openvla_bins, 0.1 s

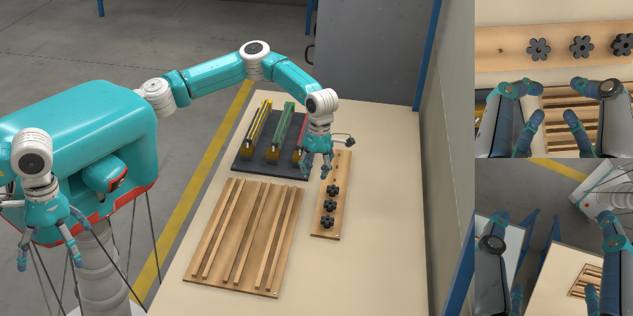R -351 168 1045, 0 83 56, 64 -43 64, 126, tips 0 -73 123, 72 0 123, 0 72 123, -72 0 123. L 225 34 1553, 0 85 53, 47 47 -75, 48, tips 0 35 122, 26 0 121, 0 -26 121, -26 0 121. Base. Camera 1871, 0 -83 -56

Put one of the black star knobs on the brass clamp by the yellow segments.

128 128 128 128 128 128 255 128 128 128 128 128 128 128 128 128 128 128 128 131 139 113 130 111 117 101 128 134 129 139 128 130 128 118 130 117 128 130 128 128 128
